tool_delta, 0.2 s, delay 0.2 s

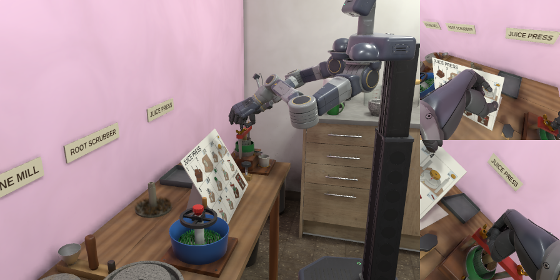R 137 511 1761, -26 97 5, -96 -26 9, 0, tips 21 44 81, 18 45 123, 7 43 74, -10 40 66, -22 39 60. L 101 419 1576, -21 84 50, 92 0 39, 15, tips 15 -26 125, 15 -68 126, 6 -44 74, -10 -40 66, -21 -39 60. Base. Camera 725, -1 30 95, 100 4 0

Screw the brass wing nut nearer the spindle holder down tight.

R514521507500503496500t501500500i501498499m500500500r500500500l500500500 L494494498499501500501t500501500i500500500m500500499r500499499l500500500 B500501504
